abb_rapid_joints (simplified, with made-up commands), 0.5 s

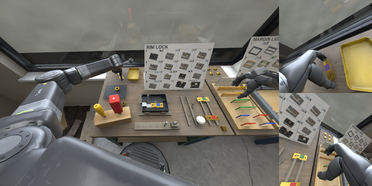R joints 81 71 -72 107 66 -67 39, 516 -357 172, -1 0 -100, 100 -1 -1, 66, tips 15 6 124, 23 88 126, 6 88 126, -10 40 66, -21 39 60. L joints 68 48 -77 83 37 -73 81, 592 359 15, 0 0 -100, -78 -63 0, 88, tips 15 5 125, 23 -98 126, 6 -98 125, -10 -41 65, -22 -39 60. Torso joints 258. Base. Head 17 51. Camera 99 22 557, 55 19 -82, 30 -95 -2
T_ROB_R: MoveAbsJ [81.0,70.9,-71.7,106.7,65.6,-67.1,38.7], v10, fine, tool0;
T_ROB_R: g_MoveTo 66.2;
T_ROB_R: Set_thumb [14.9,6.4,124.3];
T_ROB_R: Set_index [23.5,87.5,125.6];
T_ROB_R: Set_middle [6.4,87.6,125.5];
T_ROB_R: Set_ring [-9.8,40.4,66.2];
T_ROB_R: Set_little [-20.9,38.8,59.8];
T_ROB_L: MoveAbsJ [68.4,48.2,-76.7,82.7,37.3,-73.3,80.8], v10, fine, tool0;
T_ROB_L: g_MoveTo 87.6;
T_ROB_L: Set_thumb [15.0,4.8,124.6];
T_ROB_L: Set_index [23.4,-97.7,125.6];
T_ROB_L: Set_middle [6.3,-97.9,125.4];
T_ROB_L: Set_ring [-9.8,-40.6,65.4];
T_ROB_L: Set_little [-21.5,-38.7,59.6];
Set_torso [257.9];
Set_base [0.0,0.0,0.0];
Set_head [17.5,50.7];

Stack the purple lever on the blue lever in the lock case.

T_ROB_R: Set_thumb [14.8,6.5,124.3];
T_ROB_R: Set_index [23.5,88.1,125.6];
T_ROB_R: Set_middle [6.4,87.9,125.6];
T_ROB_R: Set_ring [-9.9,40.5,66.1];
T_ROB_R: Set_little [-20.7,38.7,59.8];
T_ROB_L: MoveAbsJ [68.4,48.2,-76.6,82.6,37.4,-73.3,80.8], v10, fine, tool0;
T_ROB_L: g_MoveTo 73.3;
T_ROB_L: Set_thumb [15.2,-1.9,124.8];
T_ROB_L: Set_index [23.4,-89.8,125.7];
T_ROB_L: Set_middle [6.2,-89.2,125.3];
T_ROB_L: Set_ring [-9.8,-40.7,65.5];
T_ROB_L: Set_little [-21.2,-39.2,59.2];
Set_base [-0.1,-0.2,0.0];
